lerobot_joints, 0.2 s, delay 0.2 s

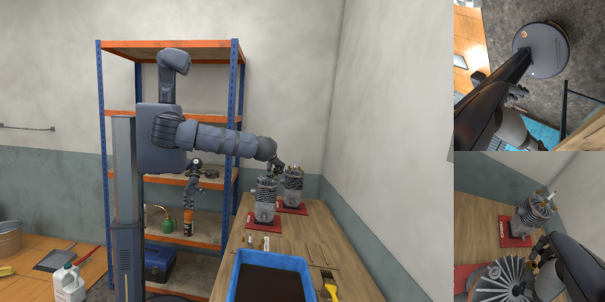R joints 81 5 -91 74 57 -58 46, 602 115 254, 0 -1 -100, 85 53 -1, 10, tips 18 29 106, 18 64 108, 6 43 67, -9 40 59, -22 40 54. L joints -39 14 9 136 54 -102 136, 199 149 120, 26 -88 -40, 57 -20 80, 96, tips 15 12 123, 21 -106 124, 4 -106 125, -13 -107 122, -28 -104 102. Torso joints 827. Base. Camera 116 -969 602, 20 96 -18, 98 -19 5
{"right_j1.pos": 81.3, "right_j2.pos": 5.1, "right_j3.pos": -91.4, "right_j4.pos": 74.4, "right_j5.pos": 56.6, "right_j6.pos": -58.0, "right_j7.pos": 45.8, "right_grip.pos": 10, "right_thumb_x.pos": 17.8, "right_thumb_y.pos": 29.3, "right_thumb_z.pos": 106.4, "right_index_x.pos": 18.2, "right_index_y.pos": 64.3, "right_index_z.pos": 108.0, "right_middle_x.pos": 6.2, "right_middle_y.pos": 43.5, "right_middle_z.pos": 67.4, "right_ring_x.pos": -9.4, "right_ring_y.pos": 39.8, "right_ring_z.pos": 59.5, "right_little_x.pos": -21.8, "right_little_y.pos": 40.1, "right_little_z.pos": 53.7, "left_j1.pos": -38.5, "left_j2.pos": 14.0, "left_j3.pos": 9.2, "left_j4.pos": 135.8, "left_j5.pos": 53.8, "left_j6.pos": -101.9, "left_j7.pos": 135.9, "left_grip.pos": 100, "left_thumb_x.pos": 15.1, "left_thumb_y.pos": 12.0, "left_thumb_z.pos": 123.1, "left_index_x.pos": 21.1, "left_index_y.pos": -105.7, "left_index_z.pos": 124.2, "left_middle_x.pos": 4.0, "left_middle_y.pos": -106.2, "left_middle_z.pos": 125.3, "left_ring_x.pos": -12.5, "left_ring_y.pos": -106.9, "left_ring_z.pos": 121.6, "left_little_x.pos": -28.1, "left_little_y.pos": -104.4, "left_little_z.pos": 102.2, "t1.pos": 826.8, "forward.pos": 0.0, "left.pos": 0.0, "turn_left.pos": 0.0}

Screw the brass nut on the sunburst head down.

{"right_j1.pos": 78.7, "right_j2.pos": 5.1, "right_j3.pos": -85.0, "right_j4.pos": 62.4, "right_j5.pos": 86.5, "right_j6.pos": -52.3, "right_j7.pos": -14.2, "right_grip.pos": 7, "right_thumb_x.pos": 17.9, "right_thumb_y.pos": 32.3, "right_thumb_z.pos": 106.4, "right_index_x.pos": 18.2, "right_index_y.pos": 61.7, "right_index_z.pos": 108.0, "right_middle_x.pos": 6.2, "right_middle_y.pos": 43.8, "right_middle_z.pos": 74.7, "right_ring_x.pos": -10.4, "right_ring_y.pos": 39.7, "right_ring_z.pos": 65.7, "right_little_x.pos": -21.3, "right_little_y.pos": 39.4, "right_little_z.pos": 59.3, "left_j1.pos": -38.6, "left_j2.pos": 14.0, "left_j3.pos": 9.2, "left_j4.pos": 135.7, "left_j5.pos": 53.8, "left_j6.pos": -101.8, "left_j7.pos": 135.8, "left_grip.pos": 100, "left_thumb_x.pos": 15.1, "left_thumb_y.pos": 12.0, "left_thumb_z.pos": 123.1, "left_index_x.pos": 21.1, "left_index_y.pos": -105.7, "left_index_z.pos": 124.2, "left_middle_x.pos": 4.0, "left_middle_y.pos": -106.2, "left_middle_z.pos": 125.3, "left_ring_x.pos": -12.5, "left_ring_y.pos": -106.9, "left_ring_z.pos": 121.6, "left_little_x.pos": -28.1, "left_little_y.pos": -104.4, "left_little_z.pos": 102.2, "t1.pos": 827.2, "forward.pos": 0.0, "left.pos": 0.0, "turn_left.pos": 0.0}
